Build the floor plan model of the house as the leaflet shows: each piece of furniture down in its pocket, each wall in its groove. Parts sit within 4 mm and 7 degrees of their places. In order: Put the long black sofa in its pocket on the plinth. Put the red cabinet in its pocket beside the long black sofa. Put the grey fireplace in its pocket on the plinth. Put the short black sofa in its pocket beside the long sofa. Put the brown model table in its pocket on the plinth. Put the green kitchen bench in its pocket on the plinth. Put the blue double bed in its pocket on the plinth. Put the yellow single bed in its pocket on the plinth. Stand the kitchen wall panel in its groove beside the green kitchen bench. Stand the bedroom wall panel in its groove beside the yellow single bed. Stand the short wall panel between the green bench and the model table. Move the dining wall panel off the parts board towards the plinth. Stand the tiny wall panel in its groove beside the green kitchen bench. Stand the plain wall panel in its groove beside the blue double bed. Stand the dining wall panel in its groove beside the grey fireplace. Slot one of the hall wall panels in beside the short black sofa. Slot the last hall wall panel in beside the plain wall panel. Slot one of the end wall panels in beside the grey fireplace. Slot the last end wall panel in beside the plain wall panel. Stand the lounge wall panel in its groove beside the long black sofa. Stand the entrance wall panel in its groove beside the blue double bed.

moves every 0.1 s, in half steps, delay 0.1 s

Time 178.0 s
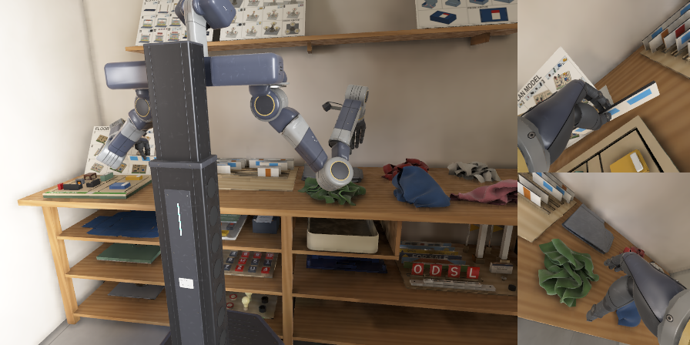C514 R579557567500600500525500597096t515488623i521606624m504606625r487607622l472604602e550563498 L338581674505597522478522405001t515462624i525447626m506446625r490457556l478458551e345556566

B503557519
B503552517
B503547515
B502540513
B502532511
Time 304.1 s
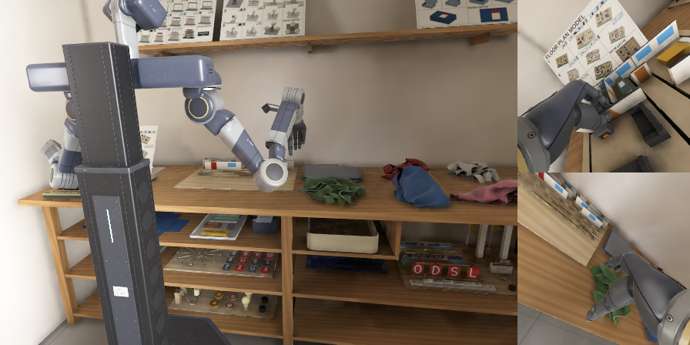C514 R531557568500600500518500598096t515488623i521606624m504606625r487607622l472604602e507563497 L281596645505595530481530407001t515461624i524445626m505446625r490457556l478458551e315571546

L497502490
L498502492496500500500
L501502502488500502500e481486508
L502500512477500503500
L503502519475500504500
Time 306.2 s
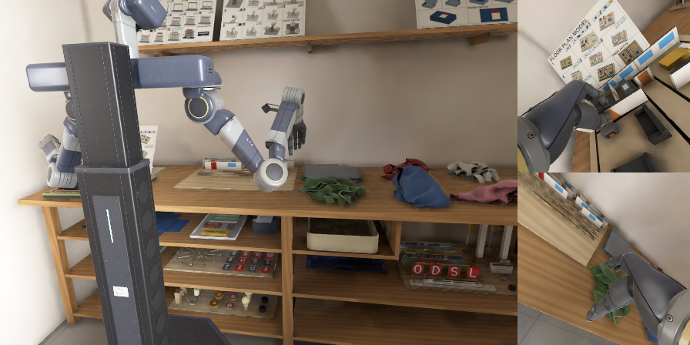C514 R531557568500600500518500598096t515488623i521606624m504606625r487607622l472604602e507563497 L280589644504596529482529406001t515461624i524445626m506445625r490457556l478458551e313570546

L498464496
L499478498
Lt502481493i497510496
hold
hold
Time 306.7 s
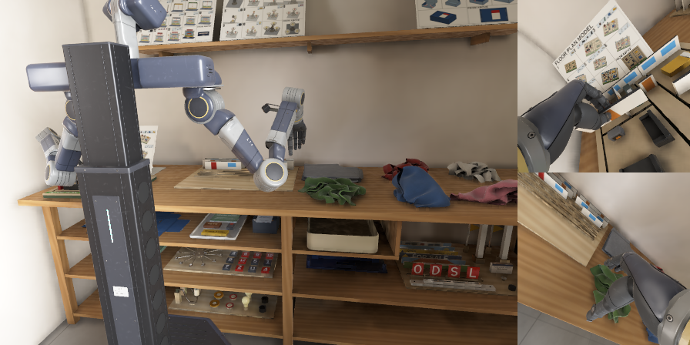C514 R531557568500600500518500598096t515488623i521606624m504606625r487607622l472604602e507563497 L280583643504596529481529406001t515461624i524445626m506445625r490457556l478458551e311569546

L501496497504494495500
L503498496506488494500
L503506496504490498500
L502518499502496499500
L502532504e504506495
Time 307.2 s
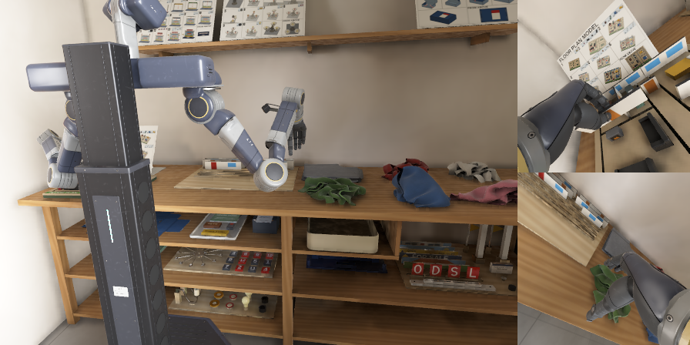C514 R531557568500600500518500598096t515488623i521606624m504606625r487607622l472604602e507563497 L281584643505595532488532406001t515461624i524445626m506445625r490457556l478458551e314571545

L502544508e504504495
L500542509
L502534508
L502524504
L500514500
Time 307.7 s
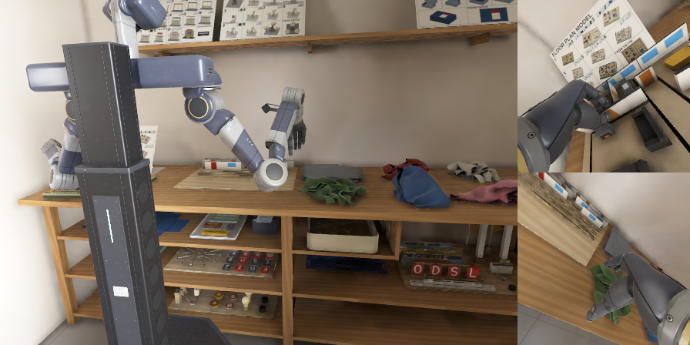C514 R531557568500600500518500598096t515488623i521606624m504606625r487607622l472604602e507563497 L281595646505595532488532406001t515461624i524445626m506445625r490457556l478458551e316572545

L501508497
L500504496
L499502494
L500502491
L500502491
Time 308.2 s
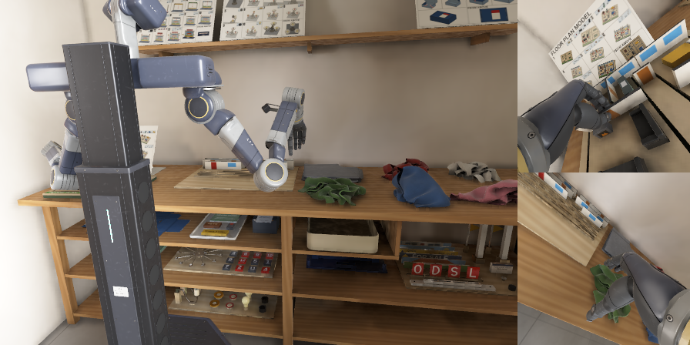C514 R531557568500600500518500598096t515488623i521606624m504606625r487607622l472604602e507563497 L281596645505595532488532406001t515461624i524445626m506445625r490457556l478458551e317573544

L498500492496500500500
L498498501485500501500
L502498512477500503500
L503498519475500504500
L503500519477500503500
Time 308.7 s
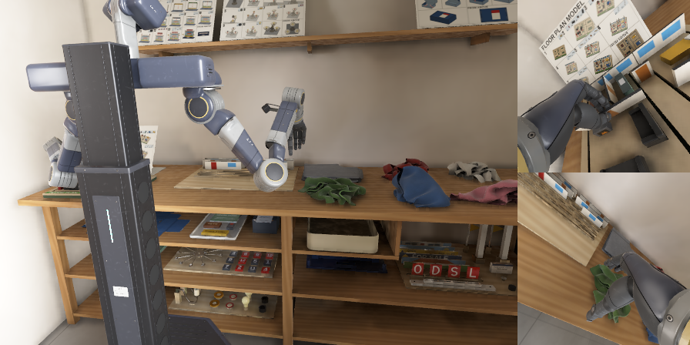C514 R531557568500600500518500598096t515488623i521606624m504606625r487607622l472604602e507563497 L281596646503598520488520403001t515462625i524446625m506446625r490457556l478458551e314570547

L502502512486500503500
L501502506492500502500
L501500502
hold
hold
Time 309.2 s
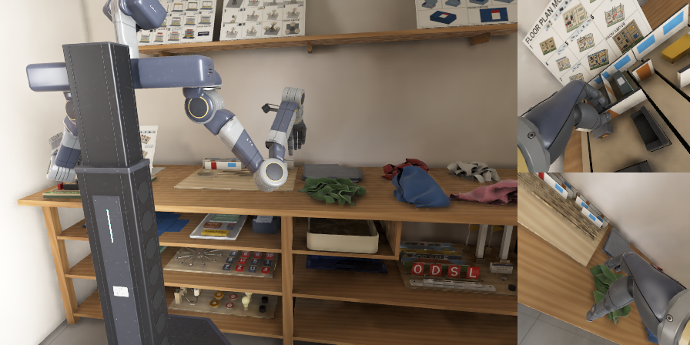C514 R531557568500600500518500598096t515488623i521606624m504606625r487607622l472604602e507563497 L281597648502600509487510401001t515461625i524446625m506446625r490457556l478458551e310566552

L500498500
Lt501485494i498507497m500506497
Lt500495498i500503499m500502499
L499500498t500501500i500499500m500499500
Lt500502500i500498500m500498500
Lt500503500i500497500m500497500
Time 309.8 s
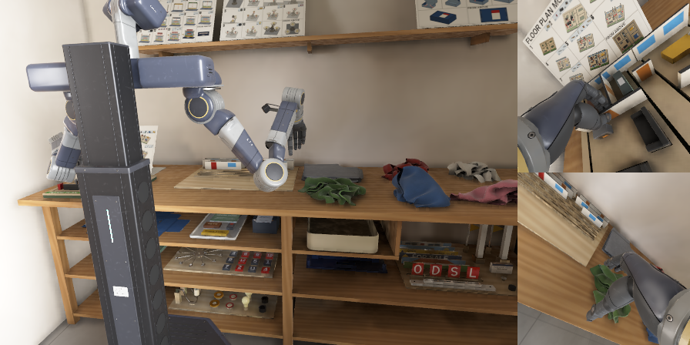C514 R531557568500600500518500598096t515488623i521606624m504606625r487607622l472604602e507563497 L281597648502600510487510401003t515463625i524444626m506444625r490457556l478458551e310566552

Lt500504500i500496500m500496500
L499498498t500504500i500496500m500496500r500502503l500502504
Lr500501503l500501503
Lt500501500r500502507l501502506
Lr500500504l501501504
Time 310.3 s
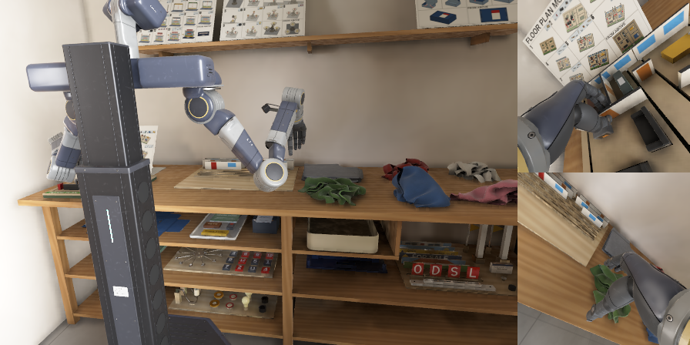C514 R531557568500600500518500598096t515488623i521606624m504606625r487607622l472604602e507563497 L281597648502600510487510401013t515467625i524440626m506440625r490458558l478460553e310566552

L499496498r500500504l500500503
L499486498r500500502l500500502
L501472497i500499500r500500502
L501454497
L499442498r500501501l501500501
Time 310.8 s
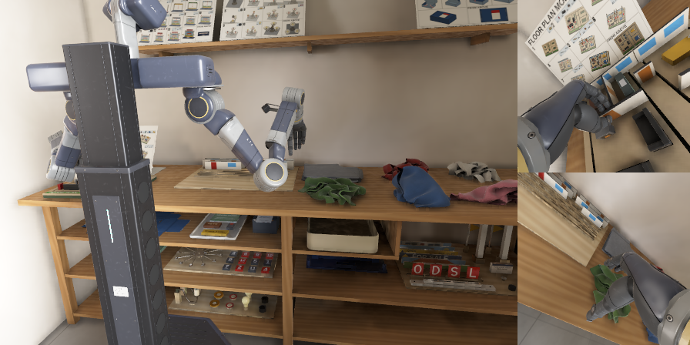C514 R531557568500600500518500598096t515488623i521606624m504606625r487607622l472604602e507563497 L281594648502600510487510401013t515468625i524439626m506439625r490459564l478461558e309565552

L501450497r500501501
L501466497
L499484498r500500501l500500501
hold
hold
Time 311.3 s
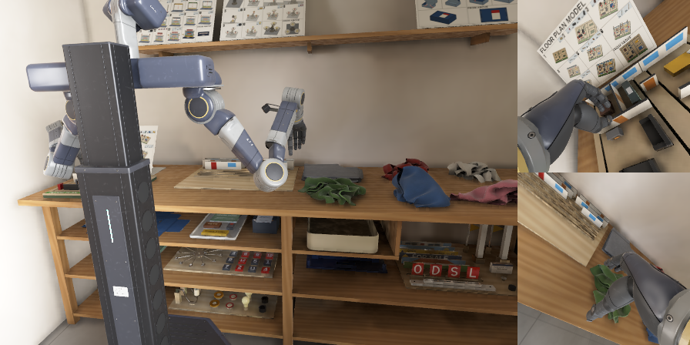C514 R531557568500600500518500598096t515488623i521606624m504606625r487607622l472604602e507563497 L281584648502600510487510401014t515468625i524438626m506439625r490460566l479461559e306562554

hold
B503494496
L501498497 B508484490
B513472484
B517462478
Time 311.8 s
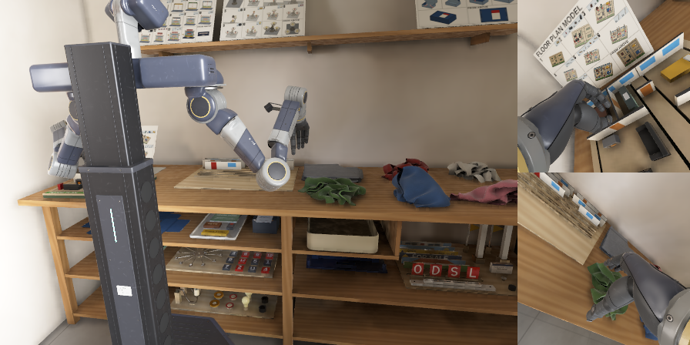C514 R536556567501600500520500598096t515488623i521606624m504606625r487607622l472604602e510563496 L288584652503599510486510402014t515468625i524438626m506439625r490460566l479461560e311562556

B520454472
B522448468
L499498498 B524444467
B525443467
B524445467
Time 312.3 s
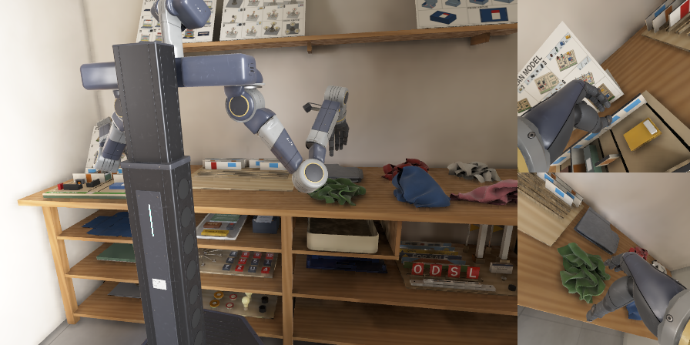C514 R578557556500600500532500595096t515488623i521606624m504606625r487607622l472604602e543563489 L342584672503600509473510404014t515468625i524438626m506439625r490460566l479461560e354562575

B522450469
B519456473
B516464478
B511474484
B506485491
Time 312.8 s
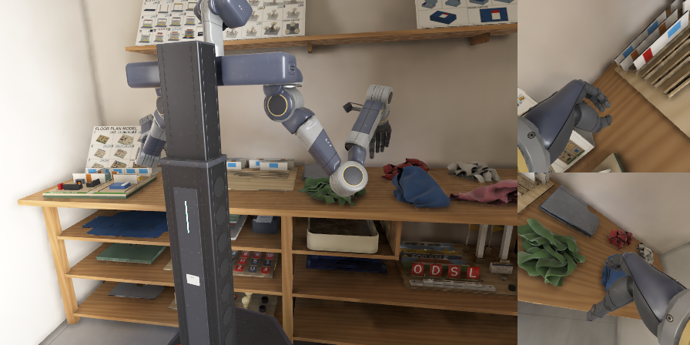C514 R607558544499600500541500591096t515488623i521606624m504606625r487607622l472604602e565563480 L384583682503600509464510407014t515468625i524438626m506439625r490460566l479461560e385562584

hold
hold
hold
hold
hold
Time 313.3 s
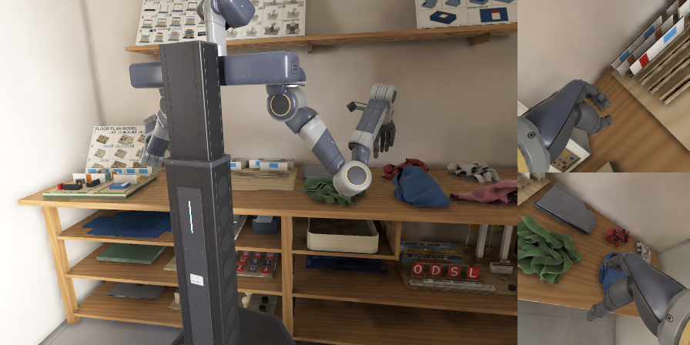C514 R607557543500600500541500591096t515488623i521606624m504606625r487607622l472604602e566563480 L384584682504600509464510407014t515468625i524438626m506439625r490460566l479461560e386562585

hold
hold
hold
L514500504
L533498514498500501500
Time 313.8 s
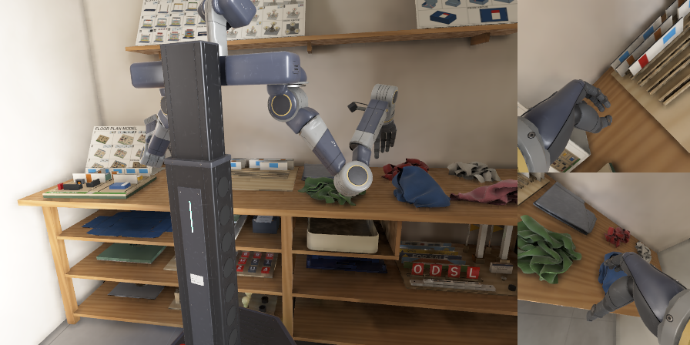C514 R607557543500600500541500591096t515488623i521606624m504606625r487607622l472604602e567563480 L386584683504600509463510407014t515468625i524438626m506439625r490460566l479461560e387562585

L559498525
L577498534496500502500
L590500538496500502500
L594498541496498502500
L596498540496492502500
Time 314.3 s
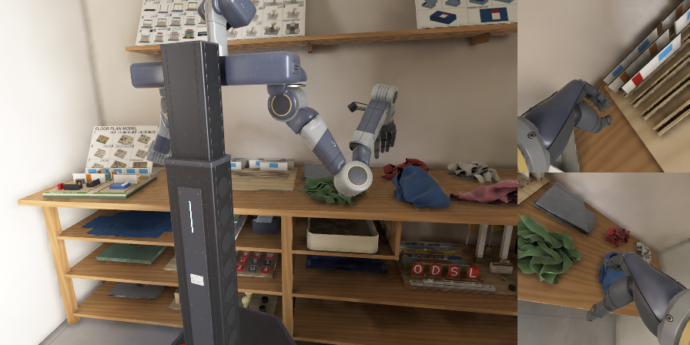C514 R608557543500600500541500591096t515488623i521606624m504606625r487607622l472604602e567563480 L405584691503600506463506407014t515468625i524438626m506439625r490460566l479461560e391561592

L597496542496488502500
L597498542496488500500
L595498543498488501500e540472546
L589504539498488501500
L579508533498490501500
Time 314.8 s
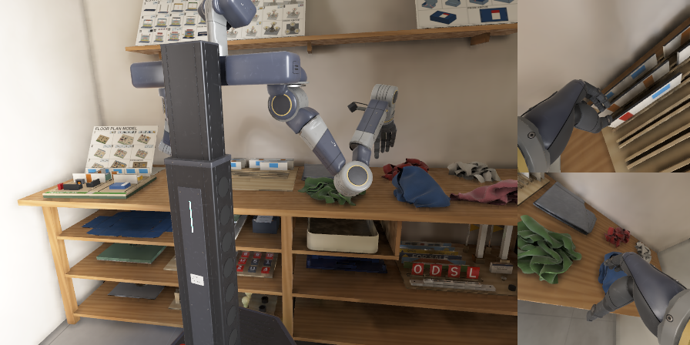C514 R608557543500600500541500591096t515488623i521606624m504606625r487607622l472604602e567563480 L432584703501600502474502404014t515468625i524438626m506439625r490460566l479461560e402555604

L555512523498492501500
L529514512498492501500
L511510503
hold
hold
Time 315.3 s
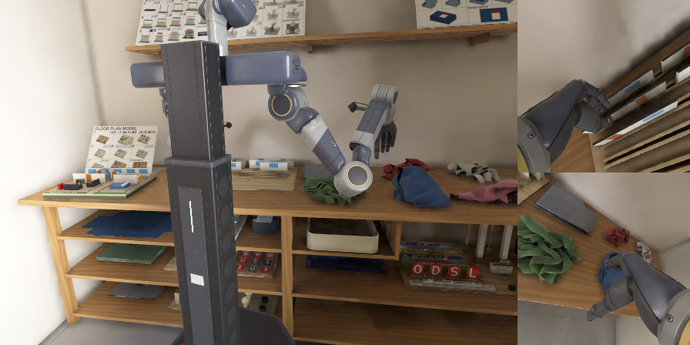C514 R608557543500600500541500591096t515488623i521606624m504606625r487607622l472604602e566563480 L443587708500600500480500402014t515468625i524438626m506439625r490460566l479461560e411551611

hold
L501520506502500499500
L505542513
L505544509
L501534502
L499526498
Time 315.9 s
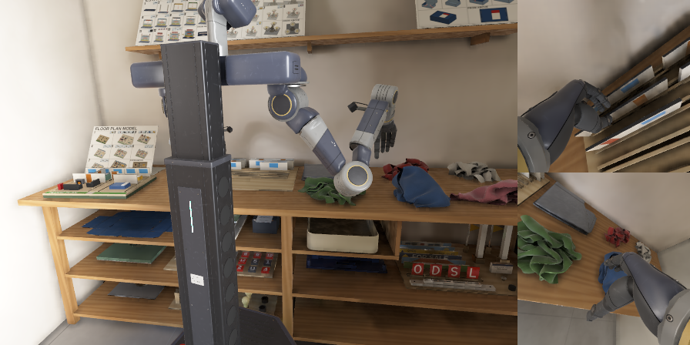C514 R608557543500600500541500591096t515488623i521606624m504606625r487607622l472604602e566563480 L444594710500600500480500402014t515468625i524438626m506439625r490460566l479461560e413551611

L498518496
L498510496
hold
hold
Lt500495500i500505500m500504500
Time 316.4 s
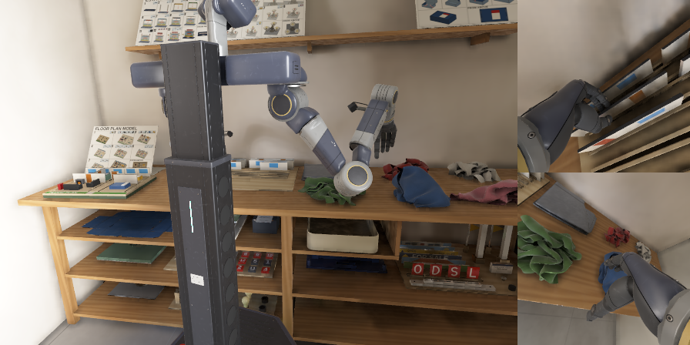C514 R608557543500600500541500591096t515488623i521606624m504606625r487607622l472604602e566563480 L444599710500600500480500402014t515468625i524438626m506439625r490460566l479461560e413553610

Lt500494500
Lt500494500i500506500m500505500
Lt500494500i500506500m500505500
Lt500498500i500506500m500505500
Lt500496499i499502499m500501500
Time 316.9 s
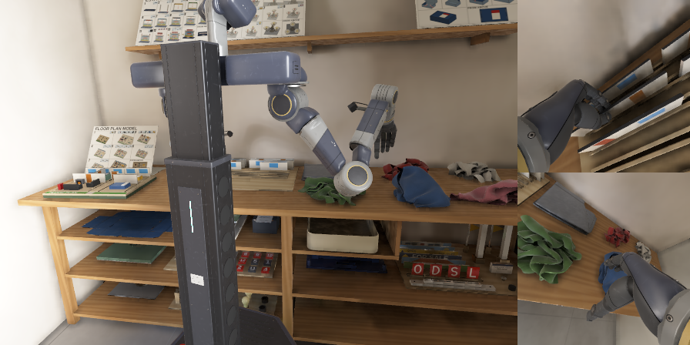C514 R608557543500600500541500591096t515488623i521606624m504606625r487607622l472604602e566563480 L444599710500600500480500402003t515463625i524444626m506444626r490460566l479461560e413553610

Lt501490496i499503498m500502498r500500498l500500498
Lt501485494i498505497m500503497r500500497
Lt501485494i499507497m500505497l501500497
Lt501487495i498508497m499506497r500500497
Lr500500497l501499497
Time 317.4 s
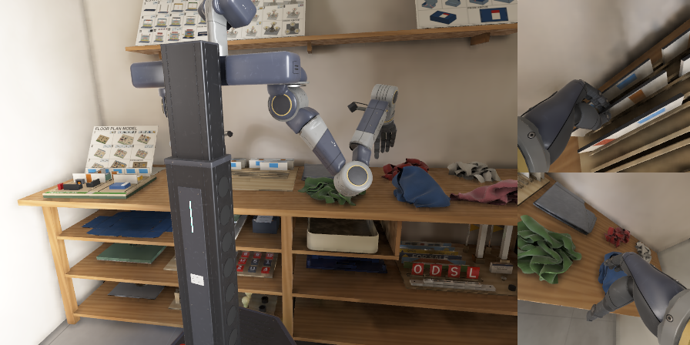C514 R608557543500600500541500591096t515488623i521606624m504606625r487607622l472604602e566563480 L444599710500600500480500402001t515461624i524444626m507444625r490460563l479461557e413553610

hold
Lr500500497l500500498
L499494498l500500498
L499482498
L497464499r500499497l500499498
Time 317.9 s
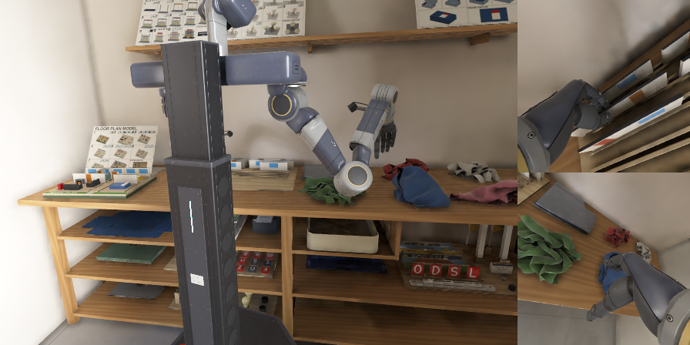C514 R608557543500600500541500591096t515488623i521606624m504606625r487607622l472604602e566563480 L444597710500600500480500402001t515461624i523444626m506444625r490460559l479460554e413553610

L499438498
L496418497500498500500
L483416489500488500500r500499499l500499499e481480510
L462430479500476500500e472490499
L435454467498472501500
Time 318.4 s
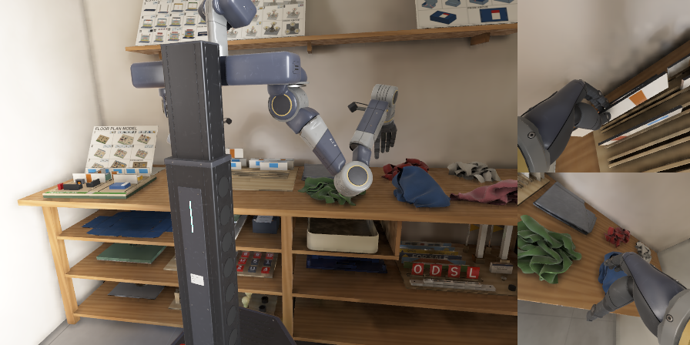C514 R608557543500600500541500591096t515488623i521606624m504606625r487607622l472604602e567563480 L441580708500600501486501401001t515461624i523445626m506444625r490458557l478459552e410549612

L416476456498474501500r499499499l500500499
L406492450500472500500
L404498451498468501500
L404500451498466501500
L406500450498466501500
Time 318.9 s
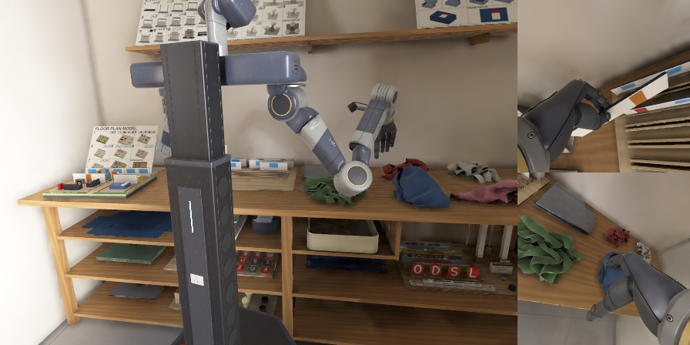C514 R608557543500600500541500591096t515488623i521606624m504606625r487607622l472604602e566563480 L417575697499600500515501401001t515461624i523445626m506444625r489457556l478458551e400555603

L406502450498464501500e472518465
L404502451499464503500
L404500451498466501500
L407500452498466501500
L407500452498466501500
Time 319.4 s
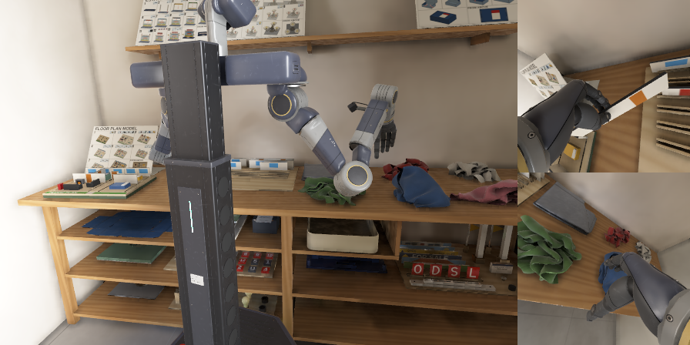C514 R608557543500600500541500591096t515488623i521606624m504606625r487607622l472604602e567563480 L390575683499600500547500412001t515461624i523445626m506444625r489457556l478458551e394561593

L406498450498466501500
L404498451498466501500e479502477
L407500452498466501500e477500478
L407498452499464503500
L406498450499464503500
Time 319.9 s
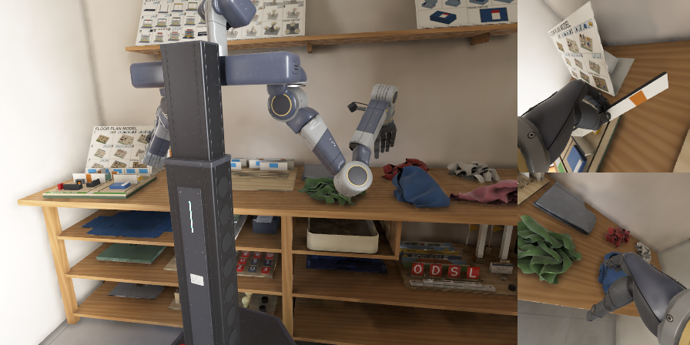C514 R608557543500600500541500591096t515488623i521606624m504606625r487607622l472604602e567563480 L364575670498600498574500432001t515461624i523445626m506444625r489457556l478458551e388563586

L404498451498466501500
L407498452498466501500
L407498452498466501500
L407498452500464500500e475484491
L406498450500464500500
